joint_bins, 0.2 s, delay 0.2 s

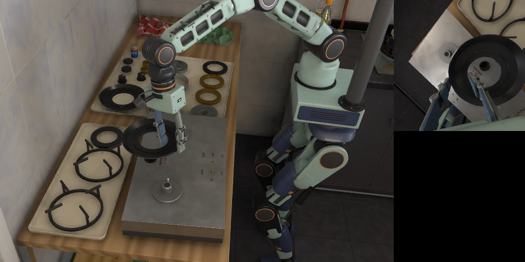R joints -32 51 17 60 -5 74 -19, 470 437 995, -14 7 -99, 89 -42 -16, 51. Torso joints 376. Base. Camera 302 1352 1785, 8 -78 -62, -99 -15 5

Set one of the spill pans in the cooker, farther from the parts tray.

113 143 128 110 127 129 137 77 128 128 128 128
